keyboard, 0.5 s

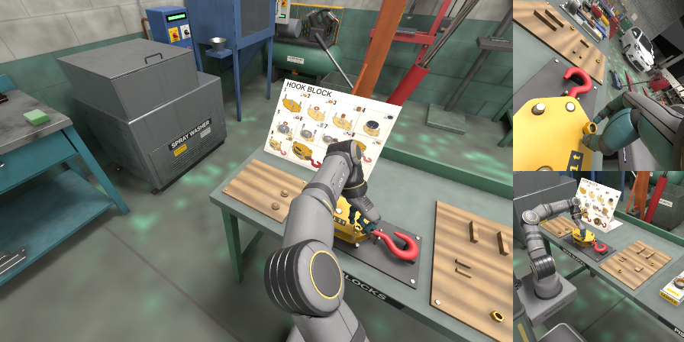R 278 518 319, -1 100 0, 60 1 -80, 13, tips 14 21 104, 13 56 105, 5 38 53. Base. Camera 590, 0 70 72, 100 0 0

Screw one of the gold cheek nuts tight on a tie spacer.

> r1 q62 z2 thumb -1 -1 1 index 0 2 0 middle 0 -1 6
